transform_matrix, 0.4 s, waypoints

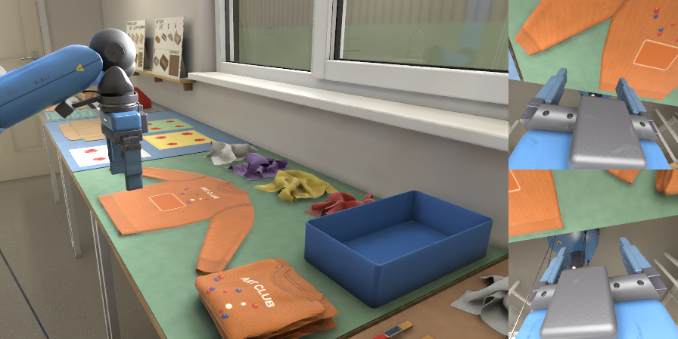R 372 -274 958, 0 0 -100, 0 -100 0, 94. L 492 135 906, 0 0 -100, 0 -100 0, 94. Base. Camera 189 -1009 1209, 51 80 -32, 84 -54 0
right matrix: 1.000 0.001 0.000 0.372 0.001 -1.000 0.000 -0.274 0.000 0.000 -1.000 0.958; gripper: 0.094
left matrix: 1.000 0.000 -0.001 0.492 0.000 -1.000 0.001 0.135 -0.001 -0.001 -1.000 0.906; gripper: 0.094
base: 0.000 0.000 0.000

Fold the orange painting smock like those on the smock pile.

right matrix: 1.000 0.001 0.000 0.372 0.001 -1.000 -0.002 -0.272 0.000 0.002 -1.000 0.959
left matrix: 1.000 0.000 0.000 0.491 0.000 -1.000 0.000 0.136 0.000 0.000 -1.000 0.906
base: 0.044 -0.040 -0.001
